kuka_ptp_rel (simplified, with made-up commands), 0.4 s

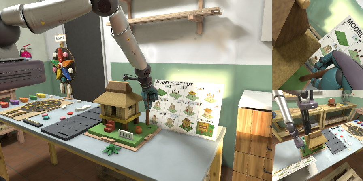R joints 54 77 34 77 -23 12 -43, 594 -242 131, -7 -4 -100, 97 24 -7, 10, tips 15 32 124, 24 57 125, 6 56 126, -10 43 57, -22 42 52. Torso joints 967. Base. Camera -244 -718 455, 81 53 -23, 54 -84 -4

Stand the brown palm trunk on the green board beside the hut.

PTP_REL {A1 -0.07, A2 0.30, A3 -0.05, A4 -0.17, A5 -0.01, A6 -0.13, A7 -0.09}
GRIP(0.0)
SET_index({index_x 0.6, index_y 0.7, index_z 0.9})
